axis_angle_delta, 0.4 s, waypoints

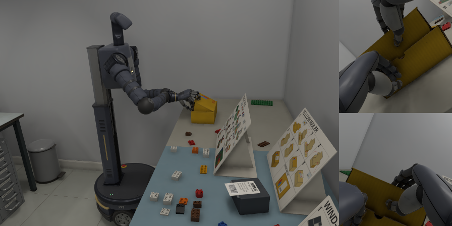R 552 -39 134, 75 25 -61, 64 -8 76, 33, tips 16 21 124, 21 69 125, 4 70 125, -12 74 122, -27 68 110. L 514 23 48, 56 -17 -81, -77 24 -59, 3, tips 15 -38 124, 21 -56 125, 4 -56 125, -13 -57 122, -28 -58 109. Base. Camera 547 -1837 726, -9 93 -36, 100 8 -5

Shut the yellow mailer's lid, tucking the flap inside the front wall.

right position: -0.2 0.1 -0.6; rotation: -0.04 -1.00 0.03 2.2; gripper: 3.1; thumb: -0.1 0.2 0.0; index: 0.0 -0.1 0.0; middle: 0.0 -0.1 0.0; little: 0.0 -0.1 0.0
left position: 0.0 0.0 0.0; gripper: 0.4; thumb: 0.0 0.0 0.0; index: 0.0 0.1 0.0; middle: 0.0 -0.1 0.0; ring: 0.0 0.0 0.0; little: 0.0 -0.1 0.0
base: 0.0 0.0 0.0
